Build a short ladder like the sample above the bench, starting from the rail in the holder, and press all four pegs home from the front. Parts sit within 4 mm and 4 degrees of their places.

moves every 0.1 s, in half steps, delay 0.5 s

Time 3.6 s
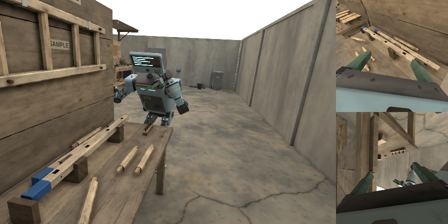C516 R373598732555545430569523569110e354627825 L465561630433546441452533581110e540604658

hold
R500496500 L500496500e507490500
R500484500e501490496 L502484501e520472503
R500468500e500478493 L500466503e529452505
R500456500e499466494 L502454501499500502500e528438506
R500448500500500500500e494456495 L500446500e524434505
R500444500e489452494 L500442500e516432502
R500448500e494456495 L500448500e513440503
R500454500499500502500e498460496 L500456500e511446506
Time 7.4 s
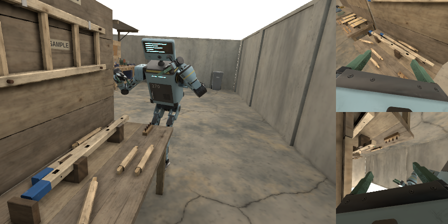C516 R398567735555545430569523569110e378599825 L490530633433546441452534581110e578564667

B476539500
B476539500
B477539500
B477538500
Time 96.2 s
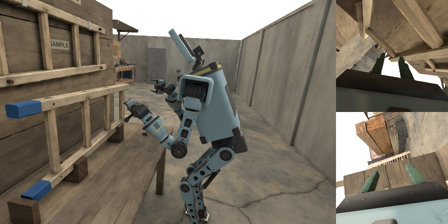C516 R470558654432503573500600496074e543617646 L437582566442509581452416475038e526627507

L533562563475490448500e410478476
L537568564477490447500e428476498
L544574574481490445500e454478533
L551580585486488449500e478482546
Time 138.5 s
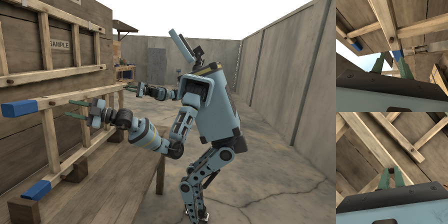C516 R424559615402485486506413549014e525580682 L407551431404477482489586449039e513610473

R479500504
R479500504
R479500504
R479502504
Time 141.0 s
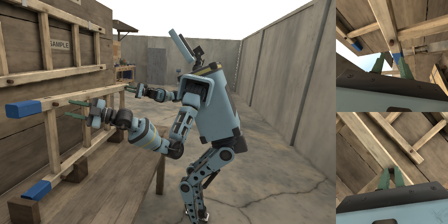C516 R423559615403480485511413548014e526583680 L407551431404477482489586449039e513610473

R506500499 L507500500
R508500499 L508500499
R511498499 L511500499
R521500496 L521500496
R532500494e509500512 L529500495
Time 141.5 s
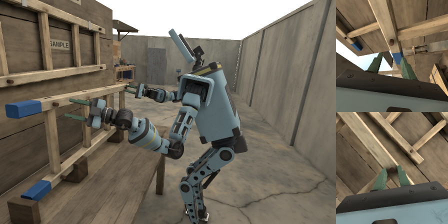C516 R423560615403480485511413548037e526583680 L408551431404477482489586449051e514610472

R553500493e517504518 L540498493
R571498489e523510520 L546498492
R577500488e525514517 L546500492
R570500488e521514511 L540500493
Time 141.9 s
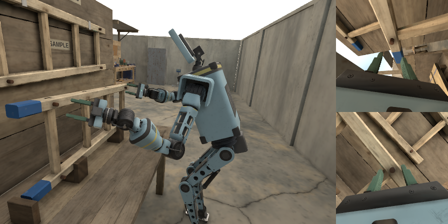C516 R425560615403480485511413548050e527584680 L409551430404477482489586449051e515611472

R552500492 L529500495
R532500494 L518500496
R515500497
hold
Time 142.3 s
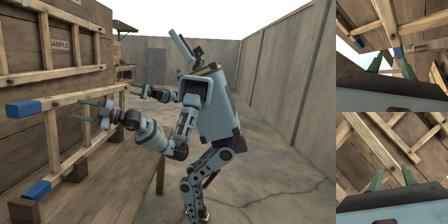C516 R433560613403480485510413548050e530585684 L416551429404477482489586449051e520613472

hold
L500500500
hold
hold
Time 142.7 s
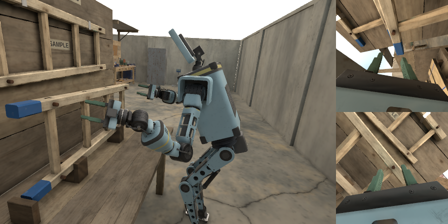C516 R447560611403480485511413548050e534587686 L424551428404477482489586449051e525614472

hold
hold
hold
hold
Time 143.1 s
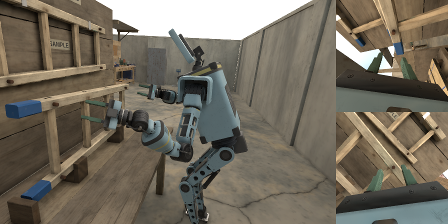C516 R448560610403480485511413548050e534588686 L424551428404477482489586449051e526614471

hold
hold
hold
hold
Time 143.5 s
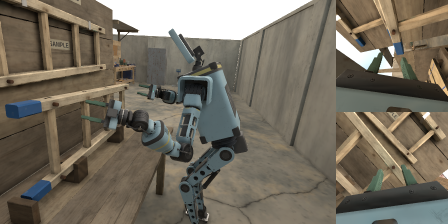C516 R448560610403480485511413548050e534588686 L425551428404477482489586449051e526614471

done
